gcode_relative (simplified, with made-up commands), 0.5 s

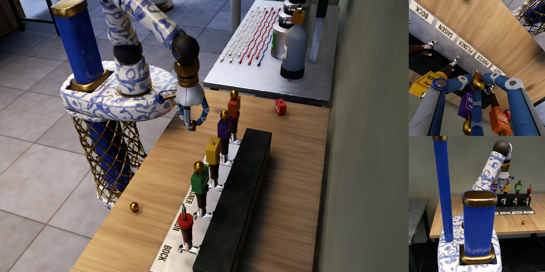R 428 -270 283, 1 0 -100, -16 99 0, 23, tips 0 -18 146, 18 10 146, -18 10 146. Base. Camera 766 -1020 941, -28 70 -66, 94 34 -4

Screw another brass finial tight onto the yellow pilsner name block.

G91 G1 X70.8 Y-50.0 Z50.4 A0.0 B-0.1 C1.6 S8.3
